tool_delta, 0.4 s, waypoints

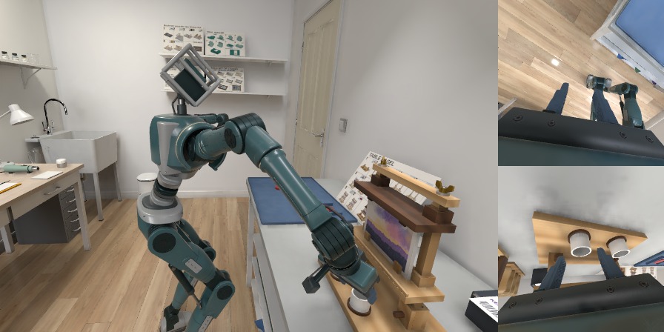R 264 421 474, 48 81 32, -56 0 83, 60. L -153 348 1477, -1 100 -1, 44 0 -90, 46. Base. Camera 514, 1 28 96, 100 -3 0

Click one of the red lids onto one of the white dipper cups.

R500500497500500500500 L500500500 B500500500
